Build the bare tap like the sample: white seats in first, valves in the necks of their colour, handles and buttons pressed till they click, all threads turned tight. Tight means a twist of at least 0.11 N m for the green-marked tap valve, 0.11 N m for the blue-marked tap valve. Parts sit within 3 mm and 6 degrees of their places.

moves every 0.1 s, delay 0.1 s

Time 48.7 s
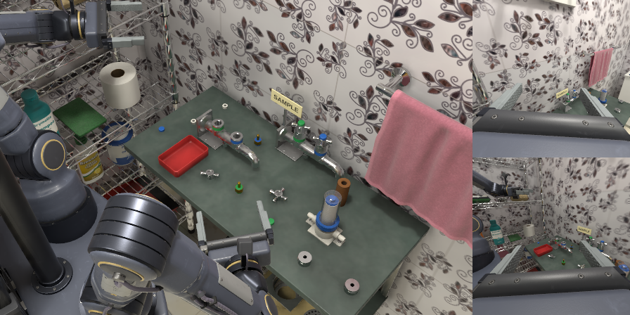C548 R495706401484507599599494516110e466634338 L445674516599507514513515402110e359631445

hold
B501497500
B504488500
R500500499 B508476500
L503499497 B512464500
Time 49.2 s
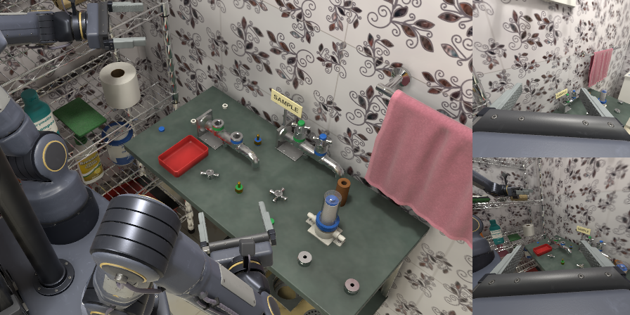C548 R497706399484507599599494516110e468634337 L447674514599507514513514402110e361631444

B515454500
B518448501
B520442501
B520439500
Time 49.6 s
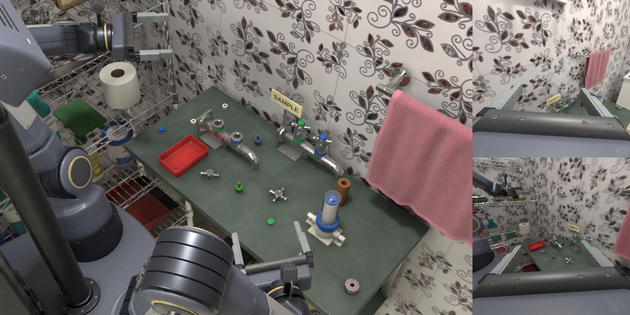C548 R515706386484507598599494516110e483634326 L465674501599507514513515402110e377631432

B519441500
B518445500
B517448500
B515457500
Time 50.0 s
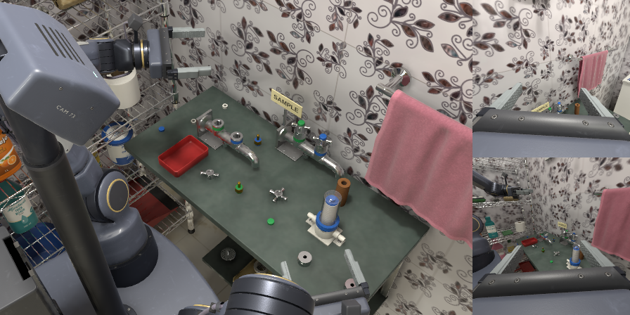C548 R537706370484507598599494516110e506634310 L487674485599507514513515402110e399631416

B512466501
B507478500
B503490500
hold
